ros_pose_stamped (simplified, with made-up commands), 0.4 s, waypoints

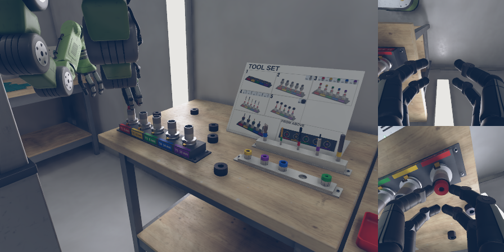R 432 257 118, 13 -5 -99, 34 94 0, 23, tips 19 -19 146, 18 20 146, -18 8 143, -18 -8 143. L 360 457 160, 14 0 -99, 0 100 0, 42, tips 18 29 146, 18 -29 146, -18 -29 147, -18 29 147. Base. Camera -162 -595 425, 68 63 -38, 66 -75 -4
right_pose: {position: {x: 0.4320, y: 0.2569, z: 0.1178}, orientation: {x: 0.174, y: 0.982, z: -0.011, w: 0.069}}
right_gripper: {position: 0.0229}
right_thumb: {thumb_x: 0.0186, thumb_y: -0.0190, thumb_z: 0.1462}
right_index: {index_x: 0.0184, index_y: 0.0200, index_z: 0.1464}
right_middle: {middle_x: -0.0184, middle_y: 0.0082, middle_z: 0.1428}
right_ring: {ring_x: -0.0184, ring_y: -0.0084, ring_z: 0.1426}
left_pose: {position: {x: 0.3596, y: 0.4569, z: 0.1596}, orientation: {x: 0.001, y: 0.998, z: 0.000, w: 0.069}}
left_gripper: {position: 0.0422}
left_thumb: {thumb_x: 0.0183, thumb_y: 0.0291, thumb_z: 0.1463}
left_index: {index_x: 0.0184, index_y: -0.0291, index_z: 0.1461}
left_middle: {middle_x: -0.0184, middle_y: -0.0288, middle_z: 0.1466}
left_ring: {ring_x: -0.0184, ring_y: 0.0289, ring_z: 0.1466}
base: {forward: 0.0000, left: 0.0000, turn_left: 0.000}

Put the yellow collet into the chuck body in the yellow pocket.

right_pose: {position: {x: 0.4311, y: 0.2568, z: 0.1189}, orientation: {x: 0.174, y: 0.982, z: -0.011, w: 0.069}}
right_gripper: {position: 0.0319}
right_thumb: {thumb_x: 0.0186, thumb_y: -0.0235, thumb_z: 0.1461}
right_index: {index_x: 0.0184, index_y: 0.0249, index_z: 0.1464}
right_middle: {middle_x: -0.0184, middle_y: 0.0225, middle_z: 0.1463}
right_ring: {ring_x: -0.0184, ring_y: -0.0215, ring_z: 0.1459}
left_pose: {position: {x: 0.3596, y: 0.4570, z: 0.1595}, orientation: {x: 0.001, y: 0.998, z: 0.001, w: 0.069}}
left_gripper: {position: 0.0424}
left_thumb: {thumb_x: 0.0183, thumb_y: 0.0292, thumb_z: 0.1463}
left_index: {index_x: 0.0184, index_y: -0.0293, index_z: 0.1461}
left_middle: {middle_x: -0.0184, middle_y: -0.0291, middle_z: 0.1466}
left_ring: {ring_x: -0.0184, ring_y: 0.0292, ring_z: 0.1466}
